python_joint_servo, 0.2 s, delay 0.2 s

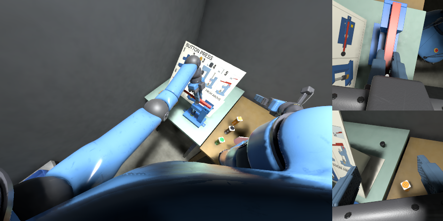R joints 72 13 137 40 -104 162, 344 -577 332, 75 -31 -58, -43 -90 -8, 94. L joints -43 62 38 27 -105 -96, 481 -285 233, -37 -25 -90, -58 82 1, 13. Torso joints 744. Base. Camera 97 -12 800, 50 -9 -86, -17 -99 0
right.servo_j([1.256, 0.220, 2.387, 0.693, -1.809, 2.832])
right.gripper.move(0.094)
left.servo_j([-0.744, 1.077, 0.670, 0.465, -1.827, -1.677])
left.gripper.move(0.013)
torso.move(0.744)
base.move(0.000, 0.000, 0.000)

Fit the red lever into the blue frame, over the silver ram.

right.servo_j([1.256, 0.220, 2.388, 0.693, -1.809, 2.832])
left.servo_j([-0.748, 1.077, 0.620, 0.454, -1.783, -1.696])
left.gripper.move(0.000)
